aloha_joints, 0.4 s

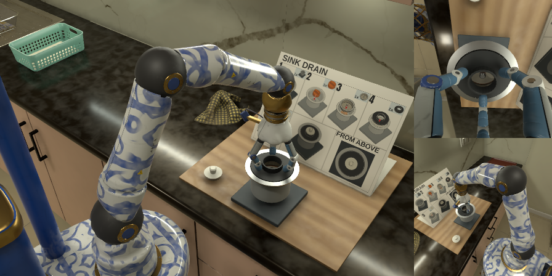R joints 4 19 0 101 0 59 11, 501 -36 151, 1 0 -100, 96 -27 1, 65, tips 0 -40 147, 35 21 147, -35 20 147. Torso joints 526. Base. Camera -161 -618 954, 47 61 -64, 78 -63 -3
[0.077, 0.327, -0.003, 1.771, -0.003, 1.035, 0.198, 0.46, 0.000, -0.040, 0.147, 0.035, 0.021, 0.147, -0.035, 0.020, 0.147, 0.526, 0.000, 0.000, 0.000]

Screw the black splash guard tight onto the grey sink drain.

[0.200, 0.330, 0.142, 1.773, -0.049, 1.034, -0.629, 0.46, 0.000, -0.041, 0.147, 0.035, 0.021, 0.147, -0.035, 0.021, 0.147, 0.526, 0.000, 0.000, 0.000]
